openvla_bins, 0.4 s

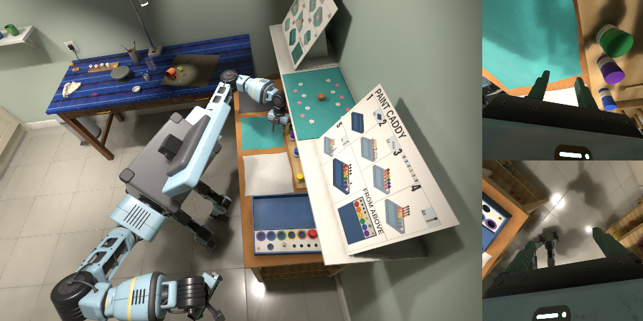R -105 455 792, 12 53 84, -48 77 -41, 110. L 204 -161 1329, 2 71 70, 87 33 -36, 49. Base. Camera 1127, -12 -53 -84

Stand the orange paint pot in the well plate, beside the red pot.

128 128 128 128 128 128 255 134 84 158 98 95 104 115 128 128 128
